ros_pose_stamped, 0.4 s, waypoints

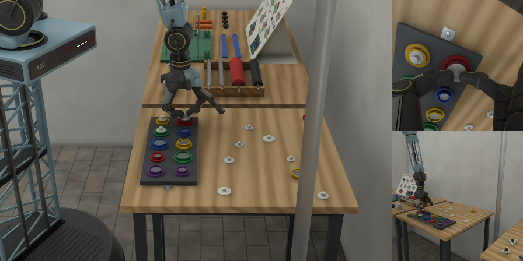R 511 224 44, 4 5 -100, 70 71 6, 7, tips 0 -18 158, 30 117 164, 0 12 160, -30 115 164. Camera 1299 -1281 934, -39 78 -49, 90 44 0
pose: {position: {x: 0.5110, y: 0.2236, z: 0.0435}, orientation: {x: 0.378, y: 0.925, z: 0.029, w: 0.011}}
gripper: {position: 0.0069}
thumb: {thumb_x: 0.0000, thumb_y: -0.0177, thumb_z: 0.1579}
index: {index_x: 0.0303, index_y: 0.1169, index_z: 0.1638}
middle: {middle_x: 0.0000, middle_y: 0.0124, middle_z: 0.1602}
ring: {ring_x: -0.0303, ring_y: 0.1154, ring_z: 0.1642}

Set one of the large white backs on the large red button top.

pose: {position: {x: 0.5125, y: 0.2241, z: 0.0376}, orientation: {x: 0.378, y: 0.925, z: 0.029, w: 0.011}}
gripper: {position: 0.0000}
thumb: {thumb_x: 0.0000, thumb_y: -0.0169, thumb_z: 0.1582}
index: {index_x: 0.0303, index_y: 0.1198, index_z: 0.1608}
middle: {middle_x: 0.0000, middle_y: 0.0102, middle_z: 0.1596}
ring: {ring_x: -0.0303, ring_y: 0.1153, ring_z: 0.1644}
